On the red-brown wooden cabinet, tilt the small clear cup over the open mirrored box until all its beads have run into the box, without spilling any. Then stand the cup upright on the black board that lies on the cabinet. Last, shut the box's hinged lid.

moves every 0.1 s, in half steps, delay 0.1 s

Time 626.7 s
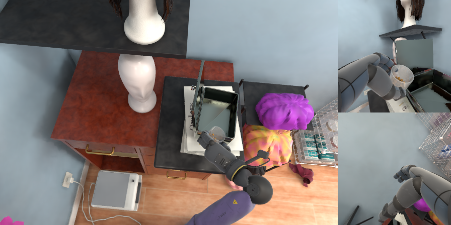C564 R624622294436499577576511564083t517489604i526592607m507592607e631685206 L544663307501570571590530469044t517492606i526433606m507433606e514681229

hold
L501496498499500502500
L505494507496502512500
L512492515491502522500
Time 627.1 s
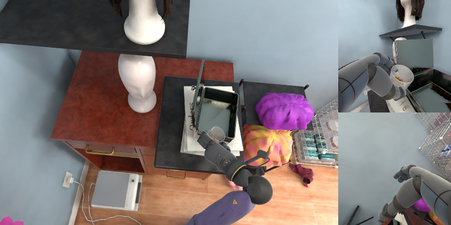C564 R624622294436499577576511564083t517489604i526592607m507592607e631685206 L544663307501570571590530469044t517492606i526433606m507433606e514681229

L514492521488502528500
L514494521488502532500
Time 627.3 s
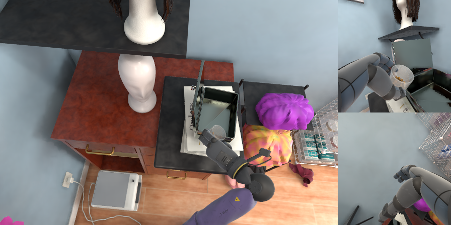C564 R624622294436499577576511564083t517489604i526592607m507592607e631685206 L544662308497572570588535467044t517492606i526433606m507433606e515680231

L514496521487502534500
L511496522487502534500
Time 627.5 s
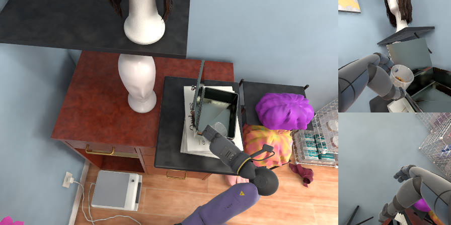C564 R624622294436499577576511564083t517489604i526592607m507592607e631685206 L546662311489574566583543465044t517492606i526433606m507433606e516678235

L510498521487502534500
L508498520487502534500e504478531
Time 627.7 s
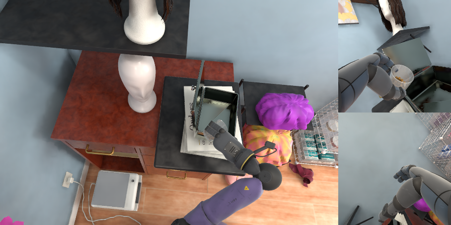C564 R624622294436499577576511564083t517489604i526592607m507592607e631685206 L547662314477575562575554461044t517492606i526433606m507433606e518676238

L509500522485502533500
L506502523485502533500
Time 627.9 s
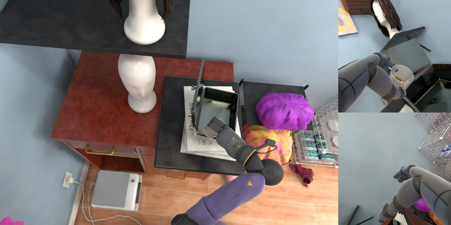C564 R624622294436499577576511564083t517489604i526592607m507592607e631685205 L548662316468575558567561458044t517492606i526433606m507433606e518674241

L507502522485502533500
L505502521485500533500
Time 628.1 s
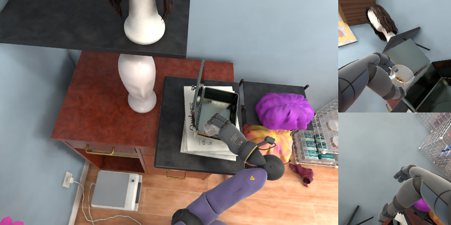C564 R624622294436499577576511564083t517489604i526592607m507592607e631685205 L549663319458573554558567454044t517492606i526433606m507433606e519671244

L504502522485500533500
L504502522485500533500
